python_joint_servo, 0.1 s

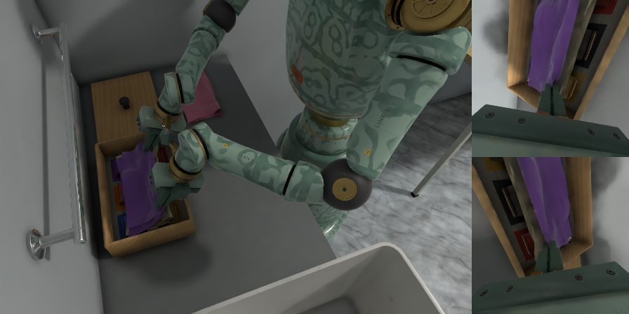R joints 48 4 -62 73 36 -90 -2, 569 -16 79, 53 -2 -85, 85 -3 53, 2. L joints 44 27 -57 88 44 -81 -18, 574 163 80, 53 -2 -85, -85 3 -53, 2. Torso joints 337. Base. Camera 540 583 782, -21 -55 -81, -94 35 -1
right.servo_j([0.839, 0.072, -1.085, 1.277, 0.625, -1.563, -0.044])
right.gripper.move(0.002)
left.servo_j([0.772, 0.470, -0.988, 1.529, 0.772, -1.406, -0.318])
left.gripper.move(0.002)
torso.move(0.337)
base.move(0.000, 0.000, 0.000)

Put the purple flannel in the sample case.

right.servo_j([0.820, 0.079, -1.095, 1.289, 0.610, -1.557, -0.031])
right.gripper.move(0.000)
left.servo_j([0.753, 0.479, -0.992, 1.541, 0.762, -1.395, -0.311])
left.gripper.move(0.000)
